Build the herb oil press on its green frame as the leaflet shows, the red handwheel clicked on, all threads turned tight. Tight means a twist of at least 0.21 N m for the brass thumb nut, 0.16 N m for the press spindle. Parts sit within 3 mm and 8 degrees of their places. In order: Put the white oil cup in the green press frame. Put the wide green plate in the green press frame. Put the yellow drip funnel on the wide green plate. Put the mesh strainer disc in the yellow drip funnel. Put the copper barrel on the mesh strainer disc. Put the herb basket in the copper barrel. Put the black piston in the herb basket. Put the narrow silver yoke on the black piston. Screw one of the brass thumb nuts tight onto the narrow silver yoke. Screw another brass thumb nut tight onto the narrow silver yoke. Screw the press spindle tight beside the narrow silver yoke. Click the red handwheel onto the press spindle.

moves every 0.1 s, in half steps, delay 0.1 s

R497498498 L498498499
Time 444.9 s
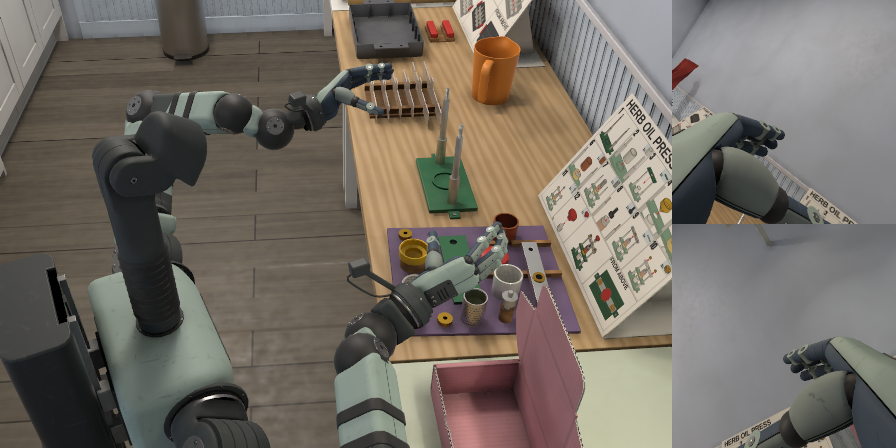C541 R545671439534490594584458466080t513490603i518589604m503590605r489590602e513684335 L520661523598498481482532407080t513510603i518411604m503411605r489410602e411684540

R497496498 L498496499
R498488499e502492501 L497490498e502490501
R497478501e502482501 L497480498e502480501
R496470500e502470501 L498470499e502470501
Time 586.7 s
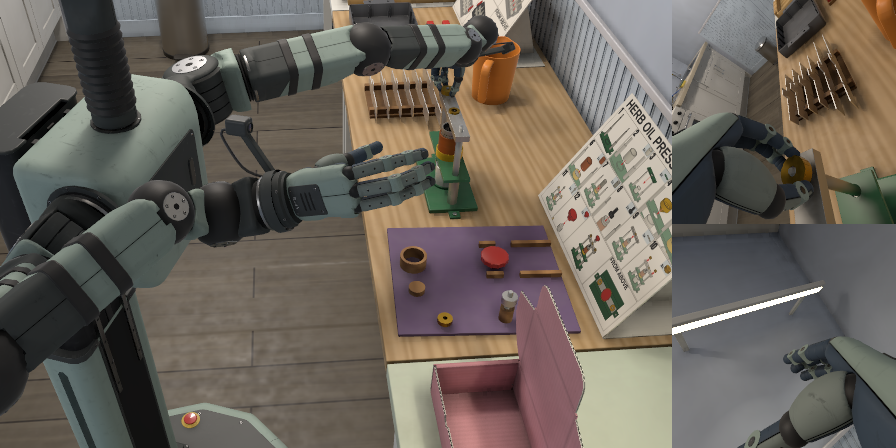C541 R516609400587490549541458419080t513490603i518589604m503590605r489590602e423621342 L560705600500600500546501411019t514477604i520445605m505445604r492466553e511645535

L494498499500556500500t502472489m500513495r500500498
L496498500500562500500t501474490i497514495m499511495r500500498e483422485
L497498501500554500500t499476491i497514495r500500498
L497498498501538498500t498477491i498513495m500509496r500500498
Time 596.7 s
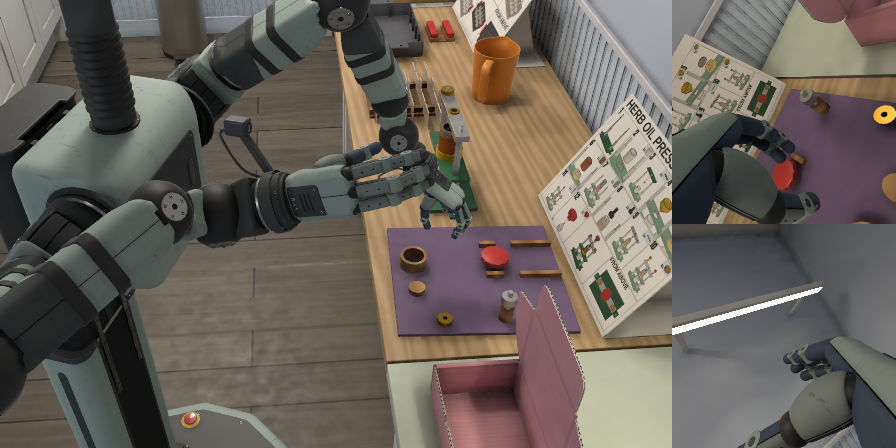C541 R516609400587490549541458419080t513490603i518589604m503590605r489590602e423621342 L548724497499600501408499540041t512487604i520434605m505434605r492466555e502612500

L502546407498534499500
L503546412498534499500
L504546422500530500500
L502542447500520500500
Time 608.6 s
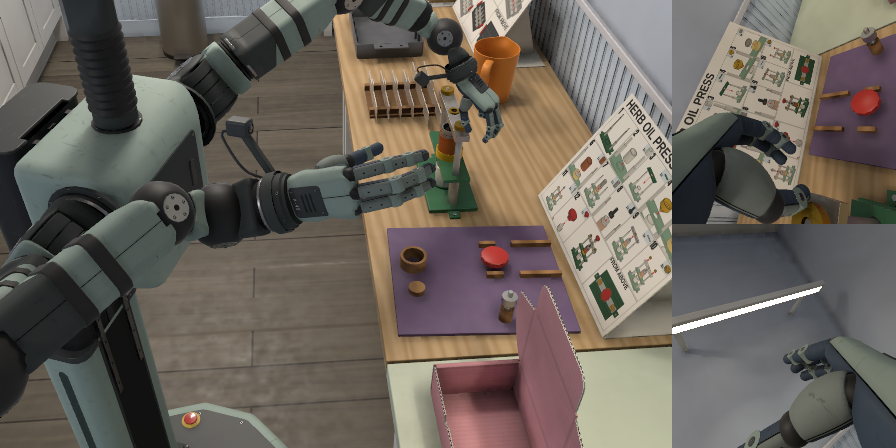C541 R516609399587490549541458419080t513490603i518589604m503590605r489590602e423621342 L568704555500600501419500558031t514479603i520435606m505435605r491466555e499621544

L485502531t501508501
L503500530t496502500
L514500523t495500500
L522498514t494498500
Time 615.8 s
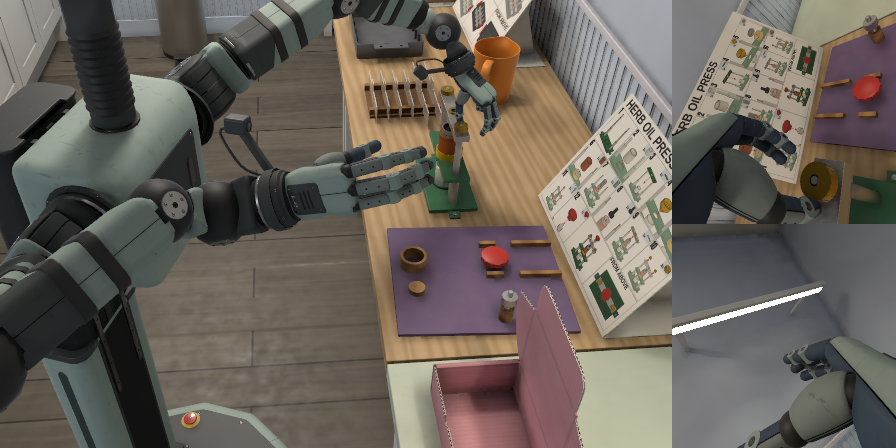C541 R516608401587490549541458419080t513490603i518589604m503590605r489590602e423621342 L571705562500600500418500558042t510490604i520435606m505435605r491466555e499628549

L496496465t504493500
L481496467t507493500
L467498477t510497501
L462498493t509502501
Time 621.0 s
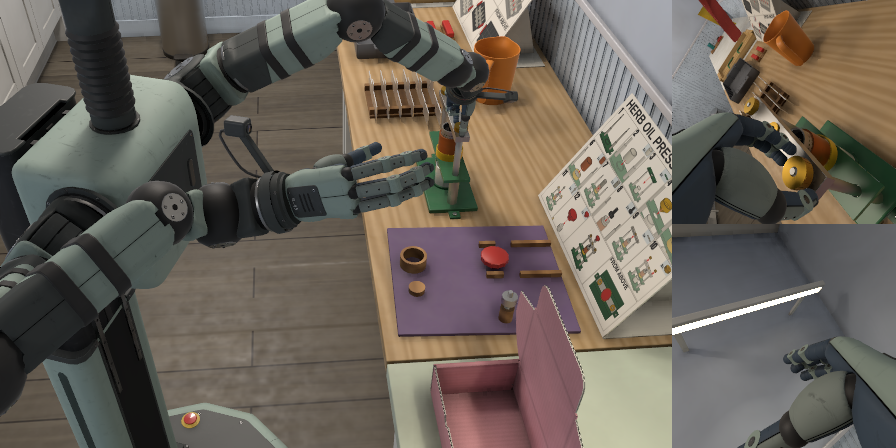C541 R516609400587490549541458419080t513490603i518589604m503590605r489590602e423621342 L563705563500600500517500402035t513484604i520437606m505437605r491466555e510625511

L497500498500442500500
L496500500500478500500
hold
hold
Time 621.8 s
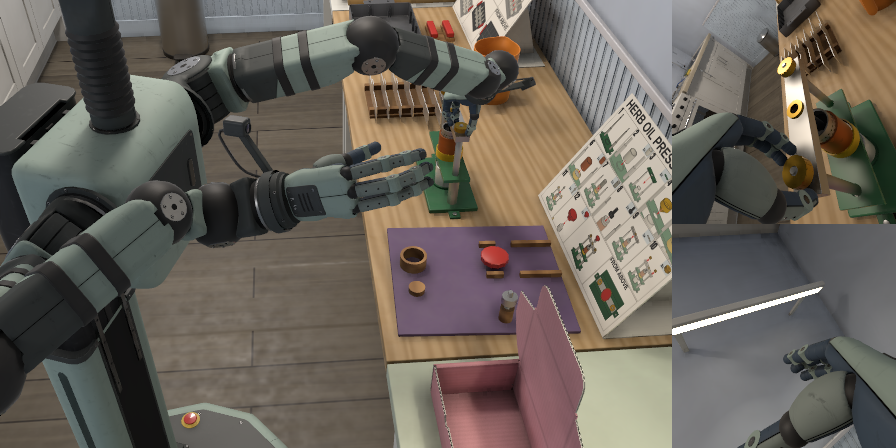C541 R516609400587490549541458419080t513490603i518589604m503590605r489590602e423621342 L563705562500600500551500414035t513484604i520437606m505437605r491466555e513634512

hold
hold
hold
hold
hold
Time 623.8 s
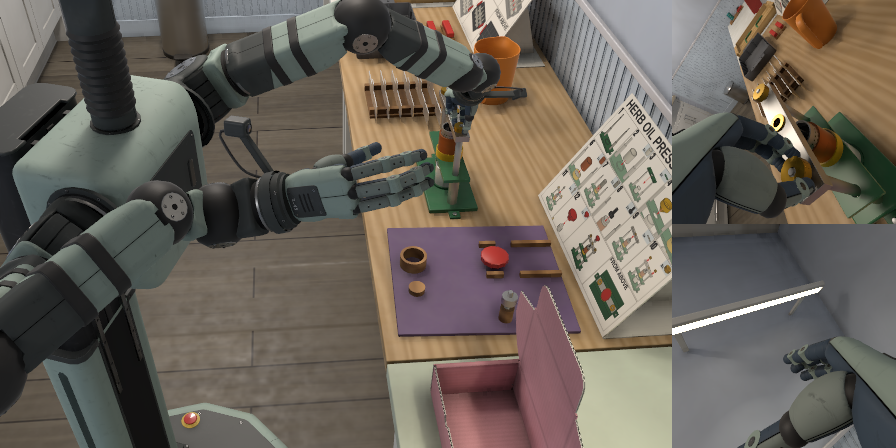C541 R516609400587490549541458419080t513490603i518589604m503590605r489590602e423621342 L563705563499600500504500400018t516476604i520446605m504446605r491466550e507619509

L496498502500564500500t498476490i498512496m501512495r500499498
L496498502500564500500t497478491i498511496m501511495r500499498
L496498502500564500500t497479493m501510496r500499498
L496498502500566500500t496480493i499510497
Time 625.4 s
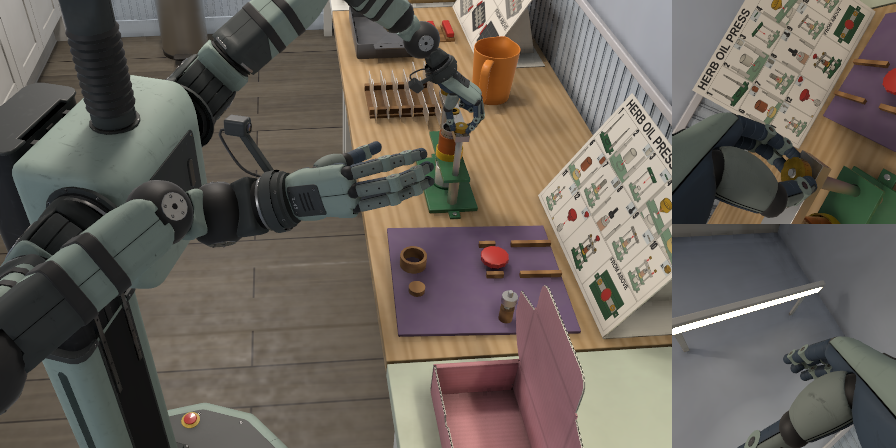C541 R516609400587490549541458419080t513490603i518589604m503590605r489590602e423622342 L563705563499600500405499531017t519476604i520445605m504447605r491464547e497617544

L499498502500568500500t490474489m500511495
L499498502500564500500m500511495
L497498505501542498500t487475489i499511496
Lt486478491i499507498
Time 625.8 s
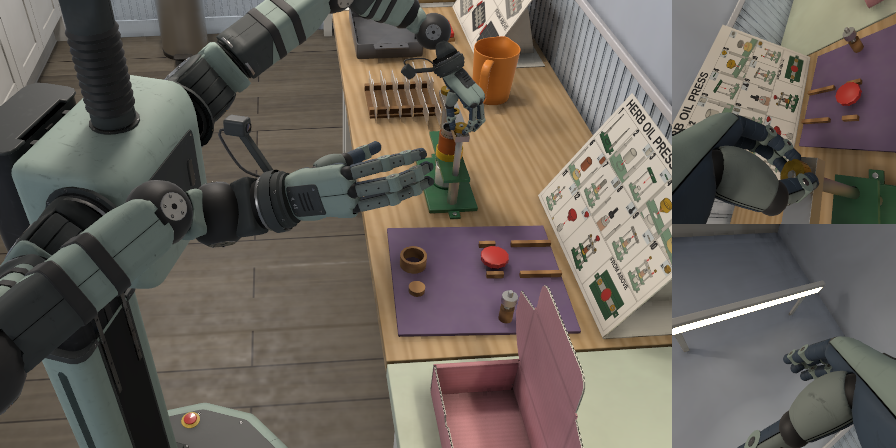C541 R516609400587490549541458419080t513490603i518589604m503590605r489590602e423622342 L563705562499600500428499570013t521474604i520449604m505446605r491464547e497629553

Lt486482492i499505498m500509496
Lt486484494i499504499m500508497
L499500502500500500500t487486495i499503499
Lm500508497
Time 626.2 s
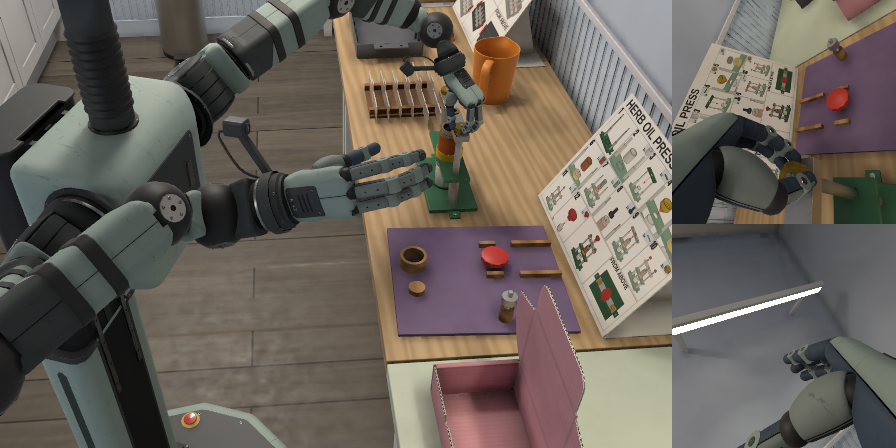C541 R516609400587490549541458419080t513490603i518589604m503590605r489590602e423622342 L563705562500600500430500572014t520474604i520449605m505445605r491464547e497629553

Li500503499m500509497
hold
Lt491488496m500508497
Lt496495499i500501500m500503499
Lt500501500i499500500m499500500
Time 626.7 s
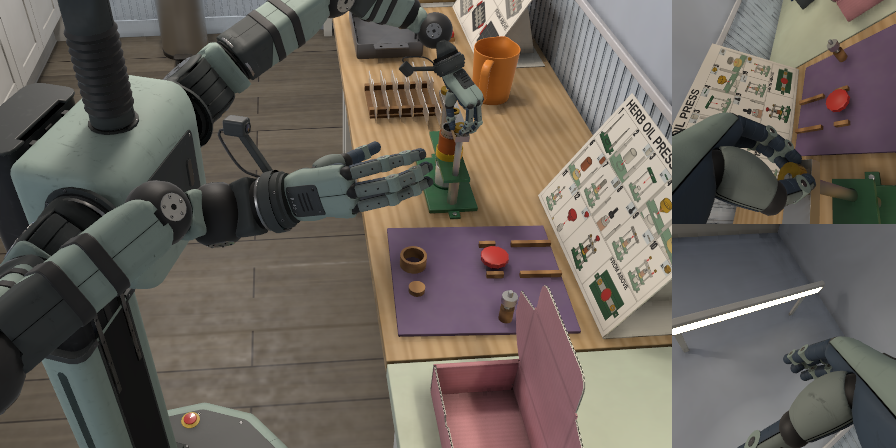C541 R516609400587490549541458419080t513490603i518589604m503590605r489590602e423622342 L563705561500600499430500572014t518474604i520450604m506445605r491464547e497628553

Li499499500m500499500
Li499499500m500499500
Lt498500500i500498500m500499500
Lt497502500i500497500m500497500
Lt495507500i500492500m500494500r500501502
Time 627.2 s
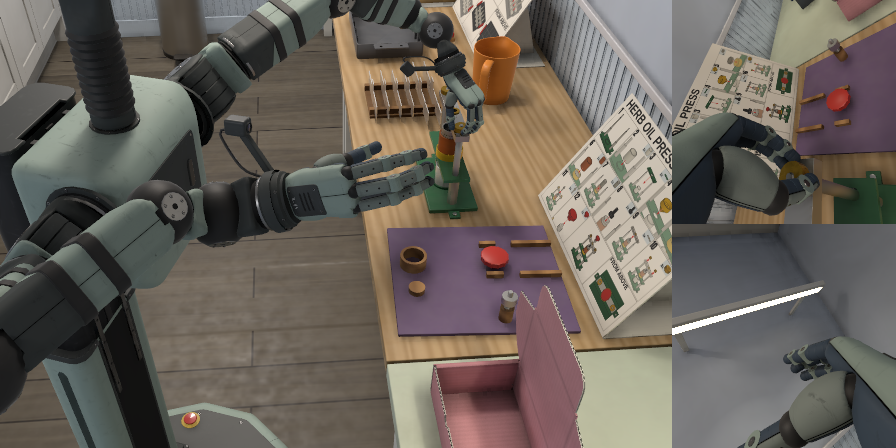C541 R516609400587490549541458419080t513490603i518589604m503590605r489590602e423622342 L563705562500600499430500572018t521476604i519447605m506444605r491464547e497629553

Lt492512500i500489500m500491500r500502505
Lt491512500m500494500r500502505
Lt495506500i501494501r500501505
L496498500t499501500r500501504
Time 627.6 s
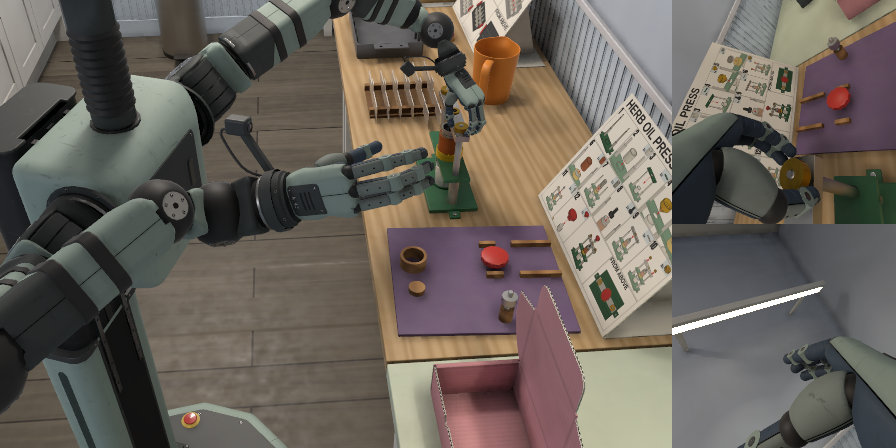C541 R516609400587490549541458419080t513490603i518589604m503590605r489590602e423621342 L563706562499600500430500572039t513488604i519437605m506435605r491466551e497629553

hold
Lr500500502
hold
hold
hold
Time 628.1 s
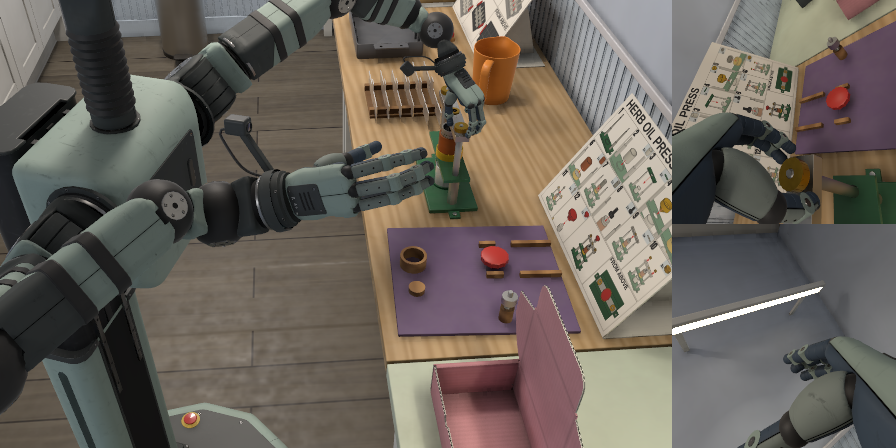C541 R516609400587490549541458419080t513490603i518589604m503590605r489590602e423622342 L563706562499600500430500572039t513487604i520435606m506435605r491466555e497629553

hold
L496496495
hold
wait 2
L499496502501496498500t500499500i500502500m500501500
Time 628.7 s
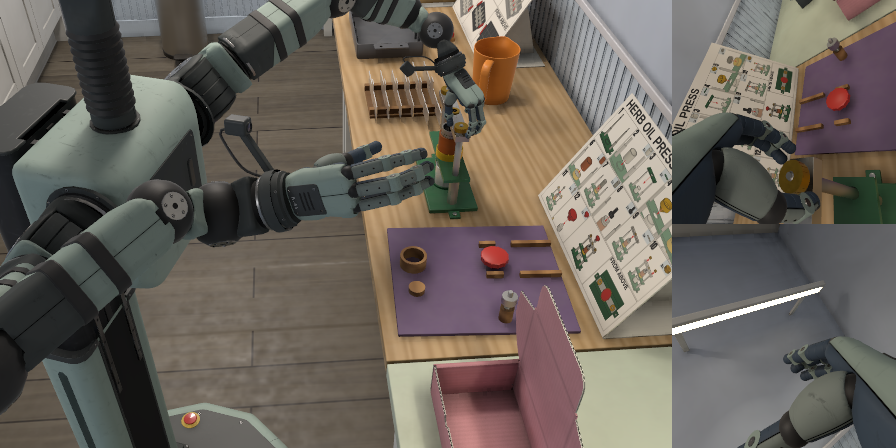C541 R516609400587490549541458419080t513490603i518589604m503590605r489590602e423621342 L563706562499600500430500572039t513487604i520435606m506435605r491466555e497628553

L501496506501488498500t500497500
L501498503500462500500t500489499i499506499m500505499r500500499
L498498499499434502500t500499500i500501500m500501500r501500500
L497496498500420500500t500501500
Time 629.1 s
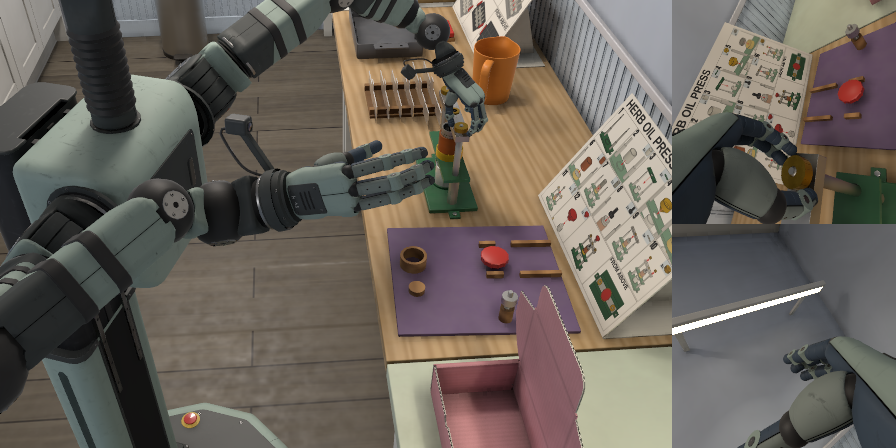C541 R516609401587490549541458419080t513490603i518589604m503590605r489590602e423621342 L564706563499600499413500550029t513481604i520439605m506438605r492466555e497621547

L494496499501418498500i500498500r500500501
L496496500502418501500
L497498501502424501500
L497498501500452500500
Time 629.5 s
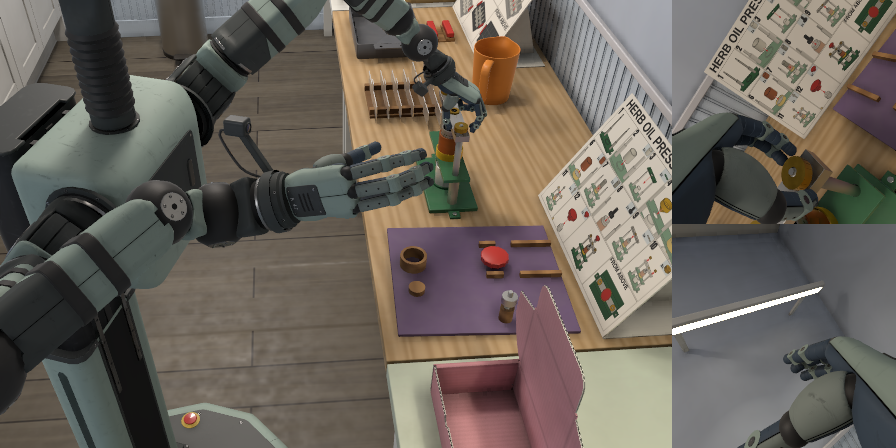C541 R516609400587490549541458419080t513490603i518589604m503590605r489590602e423621342 L563705563500600500400500492035t513485604i520437605m506437605r492466556e497610533

hold
L497500501500498500500
hold
hold
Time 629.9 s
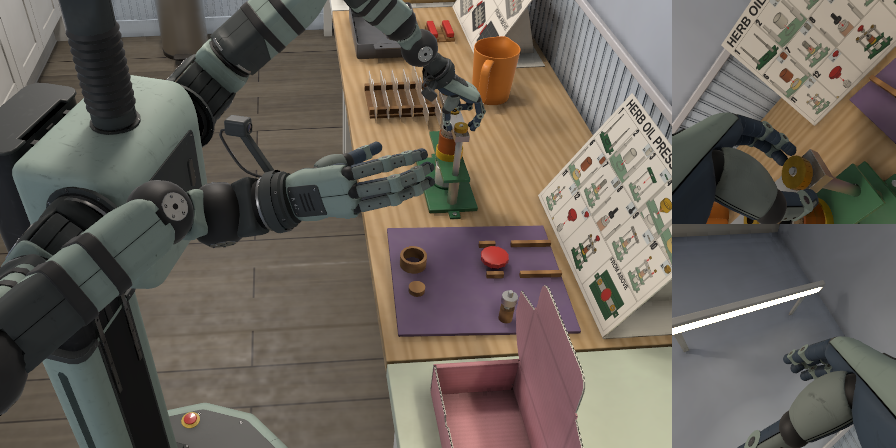C541 R516609400587490549541458419080t513490603i518589604m503590605r489590602e423621342 L563705563500600500401500484035t513485604i520437605m506437605r492466556e497609531

hold
L498496499t500499500i500501500m500502500
L497496501t500495500i500505500m500505500
Lt500492500i500508500m500506500
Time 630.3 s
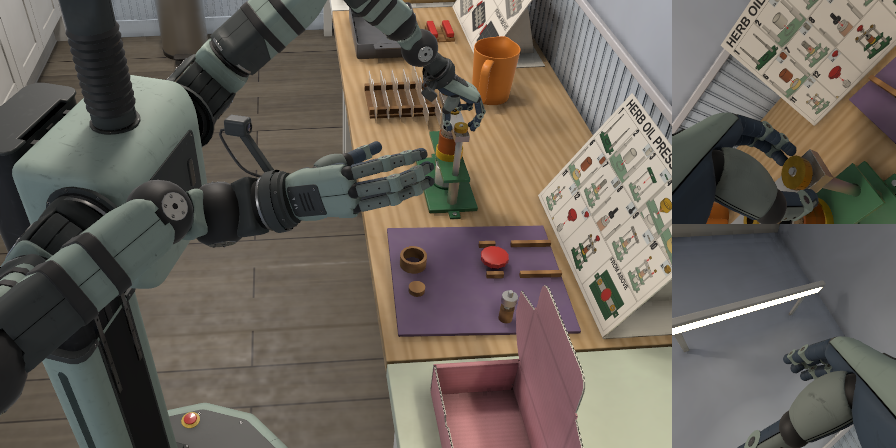C541 R516609400587490549541458419080t513490603i518589604m503590605r489590602e423621342 L563705563500600500401500484032t513484604i520438605m506439605r492466556e497609531

Lt500490500i500505500m500505500
Lt500497500i500505500m500505500
Lt500501500i500501500m500501500
Lt501484495i499510497m499508496r500500499
Lt504467485i498518493m499516492r500500497
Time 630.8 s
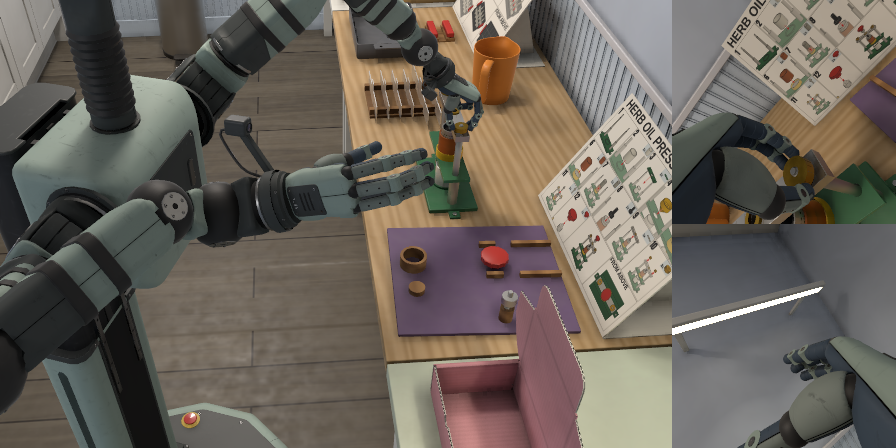C541 R516609400587490549541458419080t513490603i518589604m503590605r489590602e423621342 L563705563500600500401500485022t513478604i520443605m505444605r492466556e497609531

L496500500501504498500t506458476i497524490m499521489
L496498500501518498500
L497498501500534500500t506459476m500522490r500500498
L501498503500542500500t506462477i491518492r500500498
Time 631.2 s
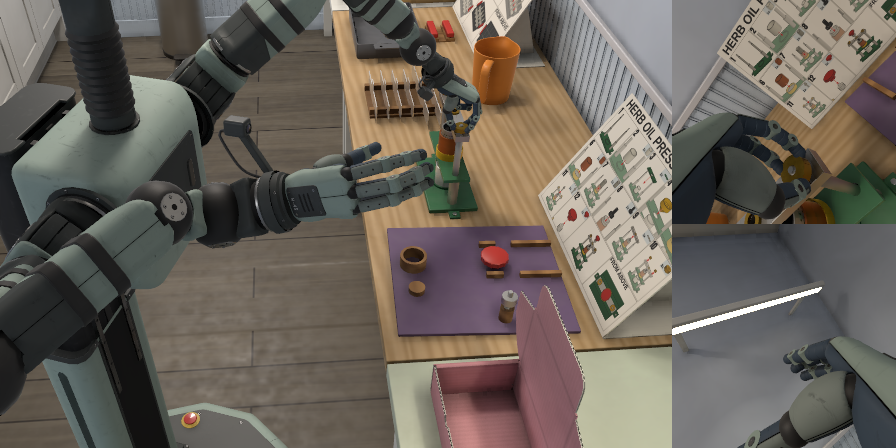C541 R516609400587490549541458419080t513490603i518589604m503590605r489590602e423622342 L563705563500600501400500497013t514474603i528449604m501447604r492466553e497611534

L500498500500544500500t504466481i489516493m503517491r500500498
L500498496500544500500t499471486i489516493m502513493r500500498
L500498496500542500500t496478491i490515495m503509496r500500498
L501498498500532500500t494482494i496514496m505507497r500500498
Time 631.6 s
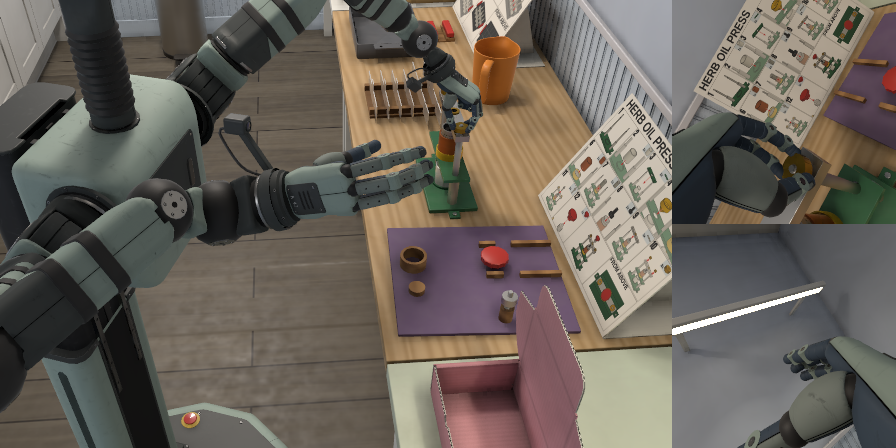C541 R516608401587490549541458419080t513490603i518589604m503590605r489590602e423622342 L563705564500600501404500528015t520474603i522443605m502449604r492466550e496615542

L499498494500522500500t491483494i496514496m504505498r500499498
L498498492500516500500t488483494m502503498
L497498489499516502500t487483494i497516495m502502499
L497498489497516501500t489481493i497518495r500499499
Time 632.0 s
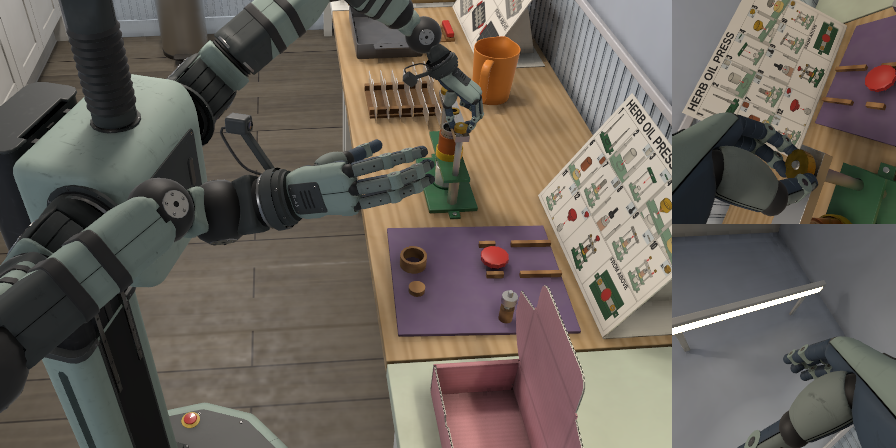C541 R516609401587490549541458419080t513490603i518589604m503590605r489590602e423622342 L563705565500600502409499540015t512474603i520442606m504451603r492465548e497618544

L496496488497518501500t499481493i497519494m502502499
L494496487498528499500m501502499r500499499
L491496487500538500500t508487496i498517495m501502500
L492496486499542502500t508490498i498515496m501500501
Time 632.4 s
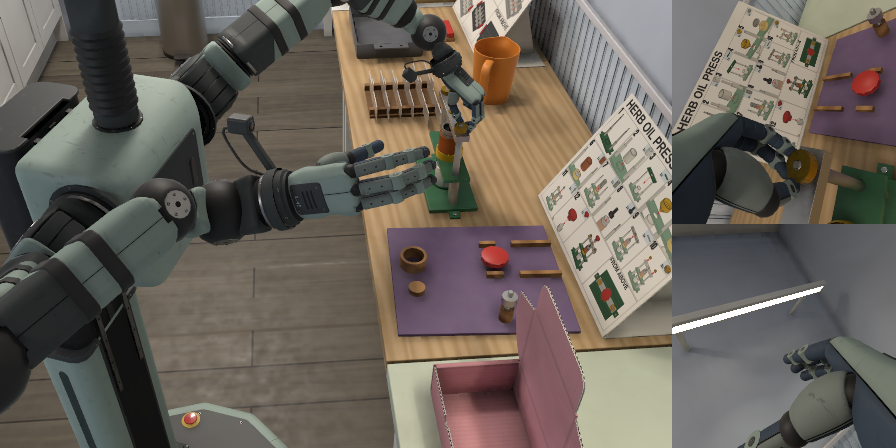C541 R517609401587490549541458419080t513490603i518589604m503590605r489590602e423622342 L564706565501600501418500557007t506468602i520444606m505454603r492464547e497622549

L490496486499540502500t508491498m501498501
L488496485499526502500t507494499i498513497m501495502
Lt505496499i499511497m501493502
L487498487499504502500t505498500i500509498m500493503
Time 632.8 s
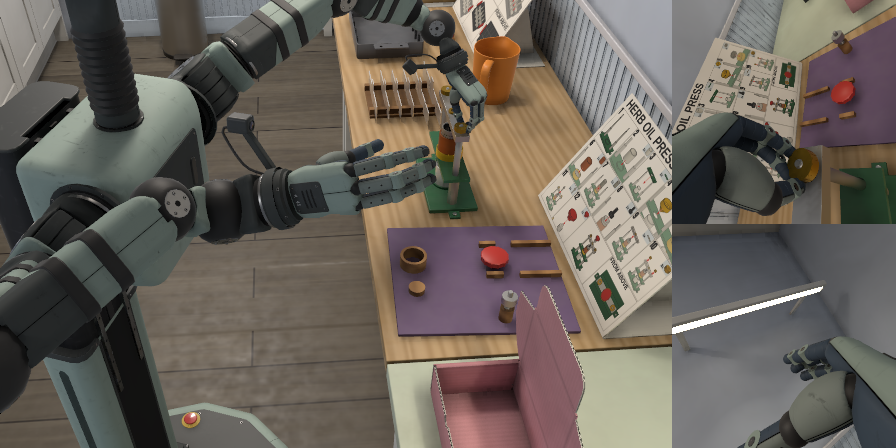C541 R517609401587490549541458419080t513490603i518589604m503590605r489590602e422622342 L565705564501600501430500571010t509471603i519443606m505454603r492464547e497628553

L487498487t504499500i500507498m500496501r500500501
Lt504500500m500495501r500501502
L494496499500500500500i500505499r500501503
Lt506497500i500504500
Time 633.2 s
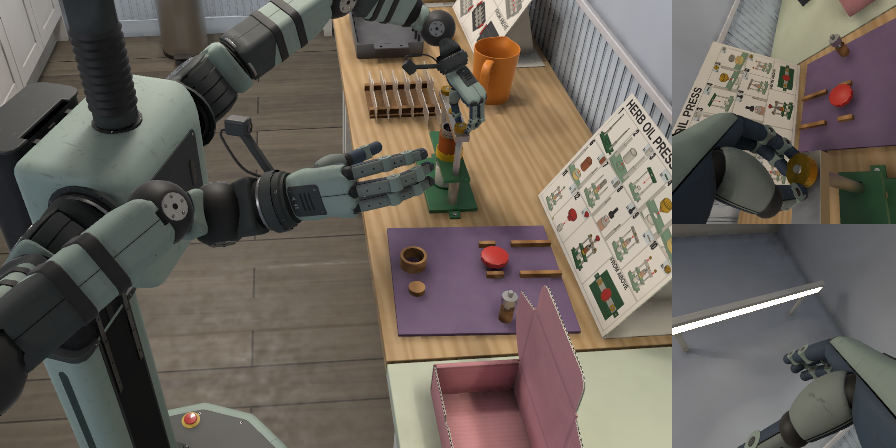C541 R516609400587490549541458419080t513490603i518589604m503590605r489590602e422622342 L565705564501600501431500572017t508476604i520444606m505449604r492465549e497629553

Lm500501500r500501502
Li500506499m500500501
L495498497
L497498498500500500500
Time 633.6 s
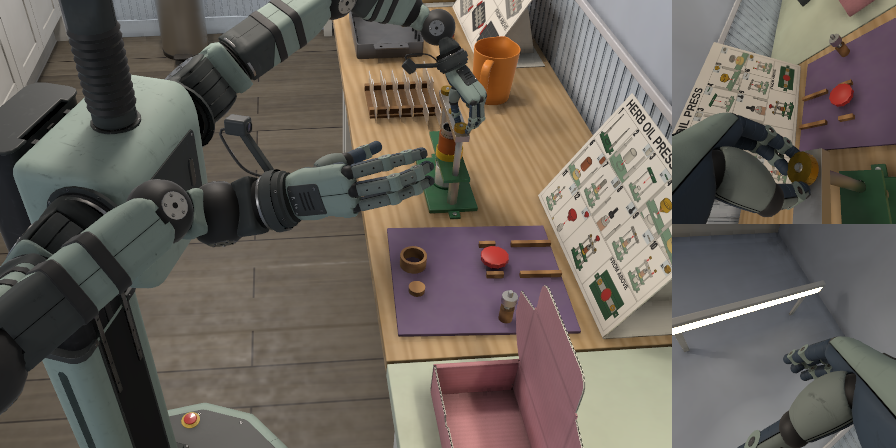C541 R516609400587490549541458419080t513490603i518589604m503590605r489590602e423622342 L565705564501600501431500572017t510476604i521443607m505449605r492466551e497630554

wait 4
Lt501498500i499503499
Lt500499500i500501500
Lt500501500i500499500m500499500
hold
Lt501502500i500499500m500498500
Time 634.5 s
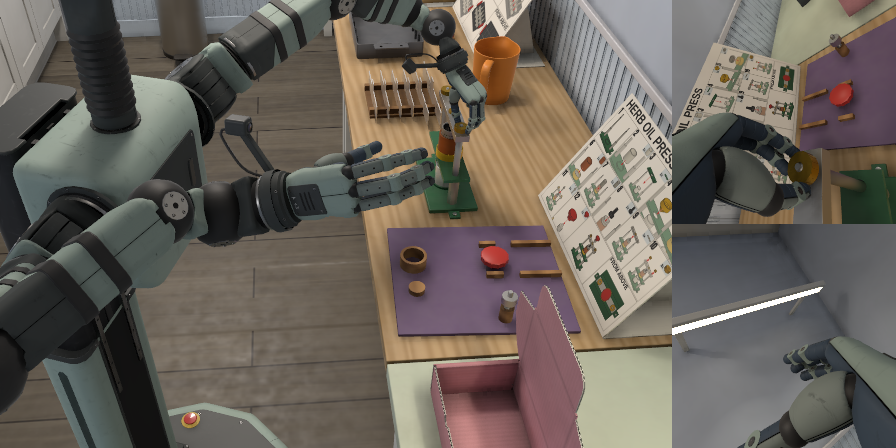C541 R516609400587490549541458419080t513490603i518589604m503590605r489590602e423621342 L564705564501600501431500572020t510477605i521441607m505448605r492466551e497630554

Lm500498500
Lt500505500i500496499m500495500
Lt501507500i499493498m500491500r500500502
Lt501509500i499492498m500489500r500500503
Lt501506500i499496499r500500504
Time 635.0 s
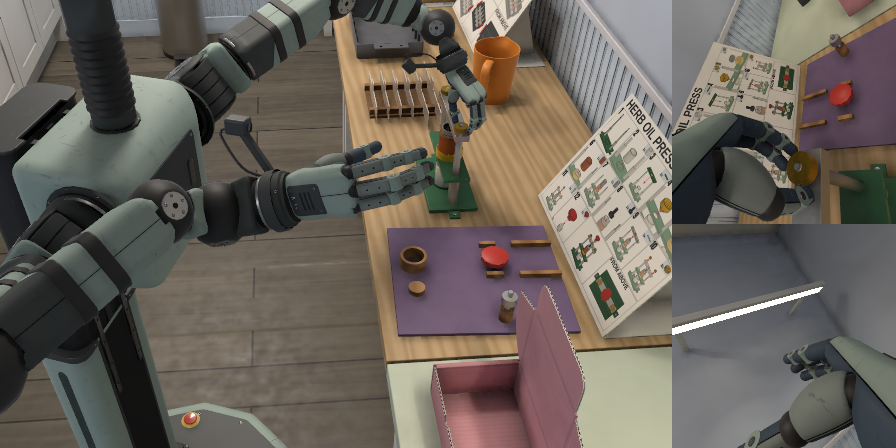C541 R516609400587490549541458419080t513490603i518589604m503590605r489590602e423621342 L564705564501600501431500572034t511484605i520435605m505439605r492466552e497630554

Lt501503500i500499500
hold
Li500501500
hold
Li500501500
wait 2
L494498494499496502500t500499500
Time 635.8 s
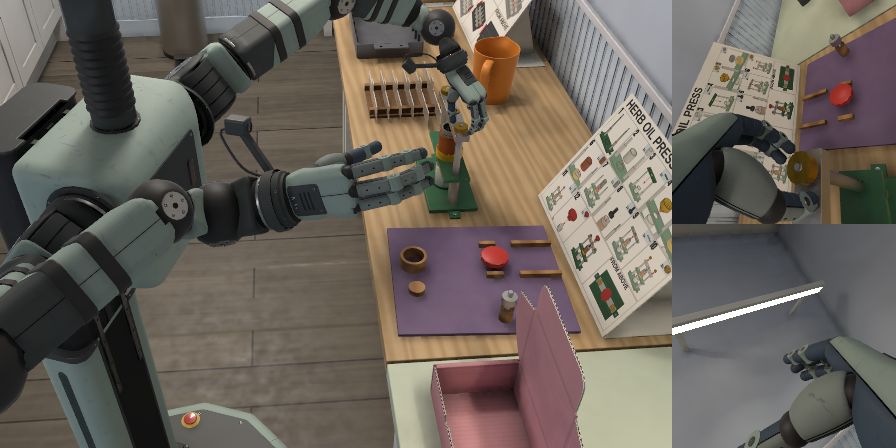C541 R516609400587490549541458419080t513490603i518589604m503590605r489590602e423621342 L564705564501600501431500572039t512487605i520435605m505435605r492466555e497630554

L492500490499488502500t501492499i500503500m500503499
L492500490497460501500t500498500i500501500m500501500
L494498494499432502500t500494499i500503500m500503500
L496496500500420500500t500502500i500501500m500500501
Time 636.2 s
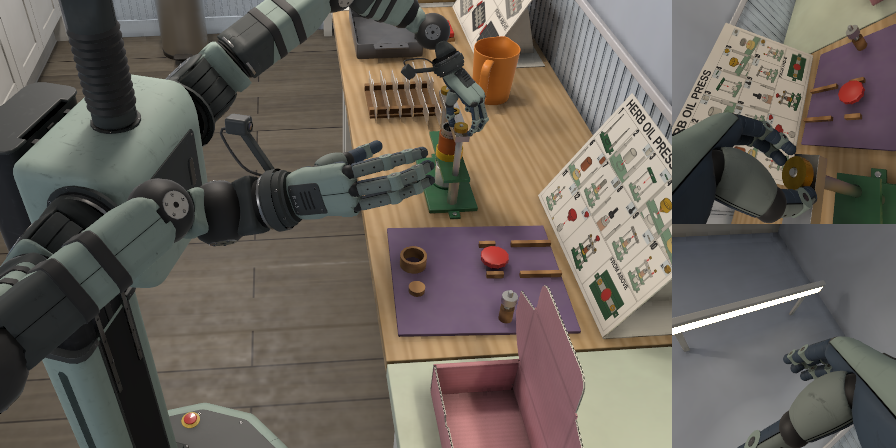C541 R516609401587490549541458419080t513490603i518589604m503590605r489590602e423622342 L564705563499600499413500550033t513482604i520437605m505437605r492466555e497620547

L494496501500418500500
L494498501502418501500i500499500
L497498501502424501500
L498498499501454498500
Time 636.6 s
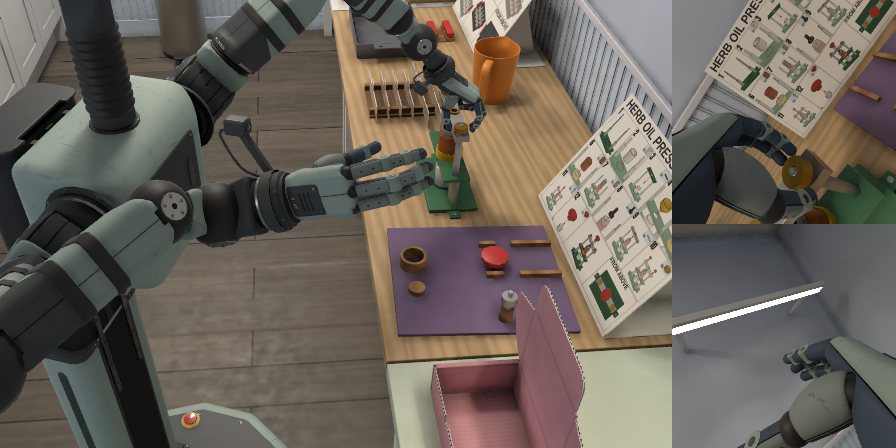C541 R516609400587490549541458419080t513490603i518589604m503590605r489590602e423621342 L563705563500600500400500492034t513484604i520437605m505437606r492466555e497610533

L498498499501484498500
hold
hold
hold
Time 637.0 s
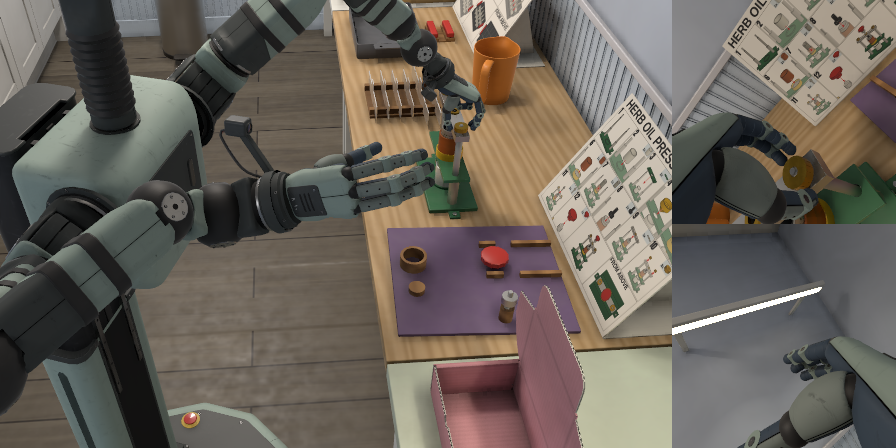C541 R516609400587490549541458419080t513490603i518589604m503590605r489590602e423621342 L563705563500600500401500484035t513484604i520437605m505437606r492466555e497609531

hold
hold
L497500498t500499500i500501500m500502500
Lt500495500i500505500m500506500
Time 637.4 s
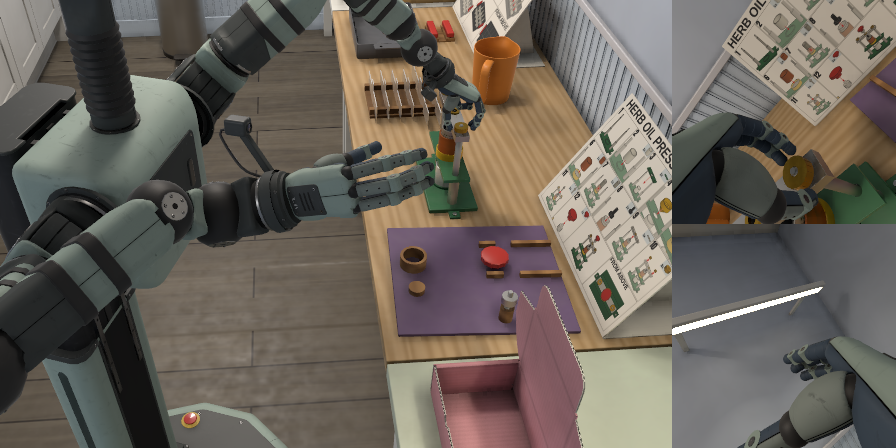C541 R516609400587490549541458419080t513490603i518589604m503590605r489590602e423621342 L563705563500600500401500485034t513484604i520437605m505437606r492466555e497609531

Lt500492500i500508500
Lt500496500i500507500m500506499
Lt500496500m500506499
Lt500501500i500501500m500501500
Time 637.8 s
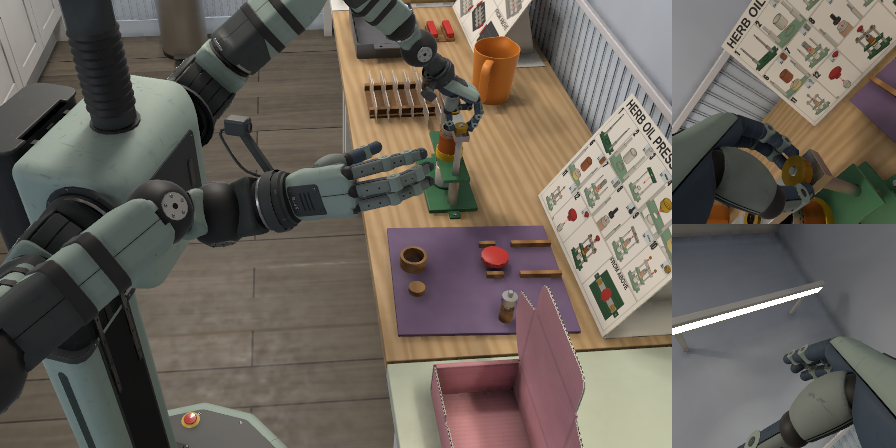C541 R516609400587490549541458419080t513490603i518589604m503590605r489590602e423621342 L563705563500600500401500485023t513479605i520443606m505444605r492466555e497609531

Lt501483495i499509498m500508497r500500499
Lt503469487i498515495m500514494r500500498
L497498501500502500500t504468486i498517494m500515493
L498498499500518500500t504469486i497518494m500516493r500500498
L498496499500534500500r500500498
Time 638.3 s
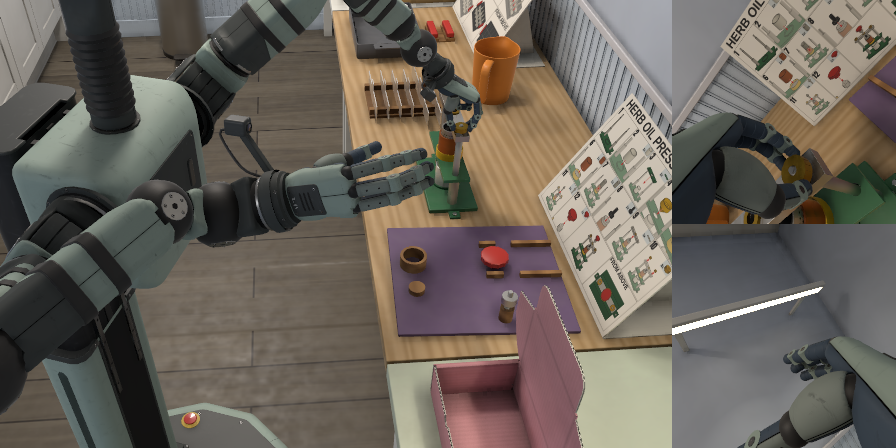C541 R516609400587490549541458419080t513490603i518589604m503590605r489590602e423622342 L563705563500600500401500490018t514475604i521444605m505445605r492466553e497610533

L499496497500542500500t503468485i496518493m499516493r500500498
L499498497500544500500t501466482i497520492m499517492r500500498
L497496498500542500500t500464481r500500498
L497496498500542500500t499465482r500500498
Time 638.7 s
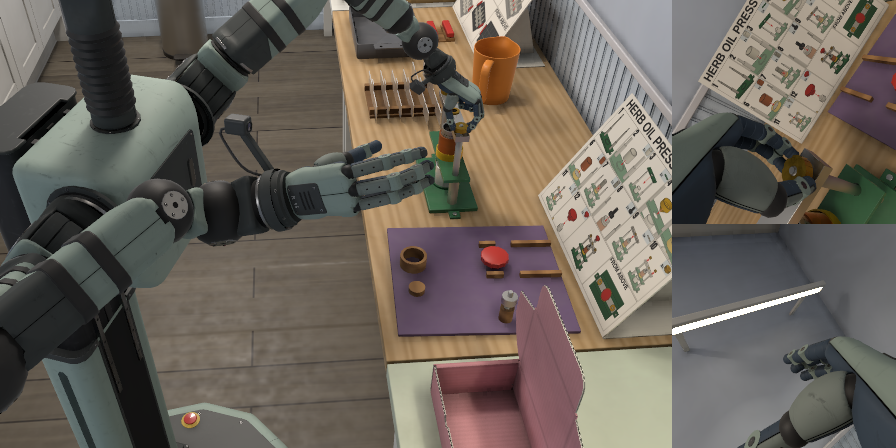C541 R516609400587490549541458419080t513490603i518589604m503590605r489590602e423622342 L563705563500600500402500521017t518475604i520445605m504446605r492466551e497614540

L499496497500542500500t497467484i497518493m500515493r500500498
L499496497500544500500t495469485i497517494m500514494r500499498
L497496498501544498500t493471487i498516495m500512495
L498496496501542498500t491473488i499515495m500511495r500499498
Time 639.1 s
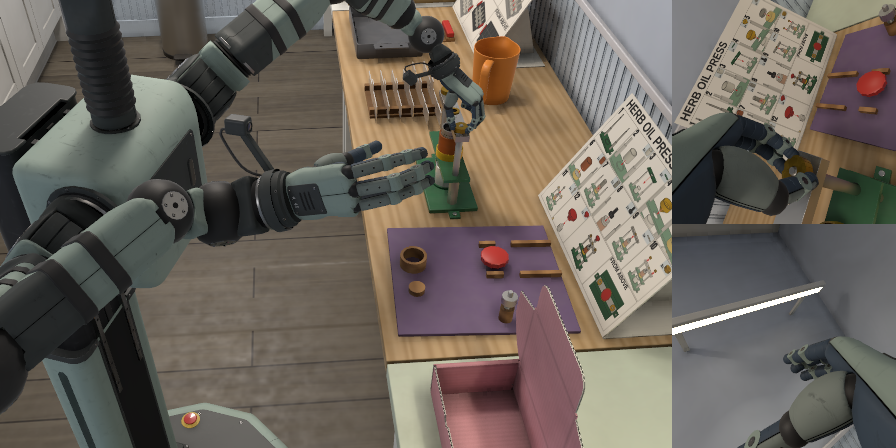C541 R516609401587490549541458419080t513490603i518589604m503590605r489590602e423622342 L563705563500600501414499551016t522474604i520444605m504448604r492465548e497620547

L498496496500542500500t488475489m501509496r500499499
L498496499500540500500t486478490i498513495m501508496
L497496501500526500500t485480492i498509497
L499496502500510500500t484482493i498507498
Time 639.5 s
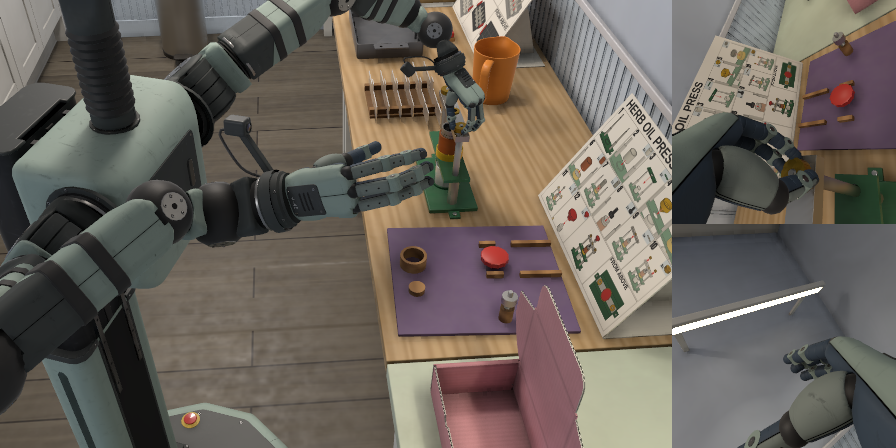C541 R516609400587490549541458419080t513490603i518589604m503590605r489590602e423622342 L563705562499600501430499571013t521473603i521448604m504445605r492464547e497628552

Lt485481492m501512495
Lt486480491
L499500502500500500500
hold
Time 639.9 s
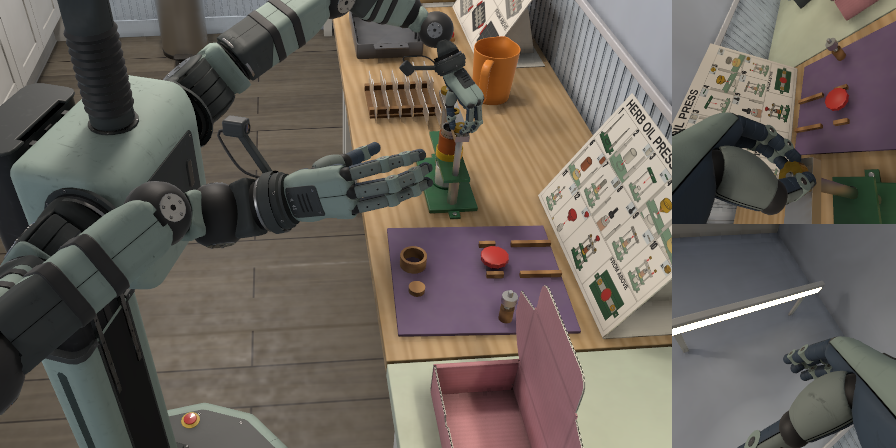C541 R516609400587490549541458419080t513490603i518589604m503590605r489590602e423621342 L562705561499600500431499572013t518473604i520449604m506445605r492464547e497628553

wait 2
Lt490483493i499503499m499511496
Lt495493498i500501500m500505499
Lt500501500i500499500m501500500
Lm501500500
L501500506i500499500m500499500
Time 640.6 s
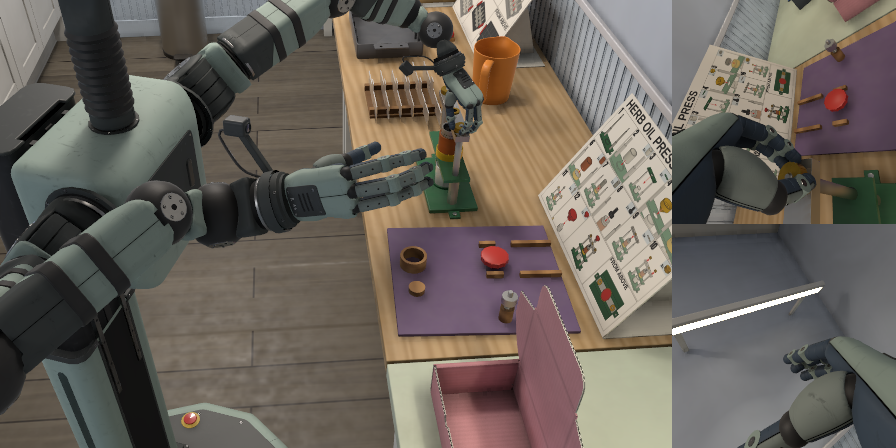C541 R516609400587490549541458419080t513490603i518589604m503590605r489590602e423622342 L563705562499600500431499573016t520475604i520448604m506443606r492464547e497628553

Lt497500500
Lt497502500i500498500m500498500
Lt495507500i500493500m500494499r500501502
Lt492513500i500487500m500491499r500501504
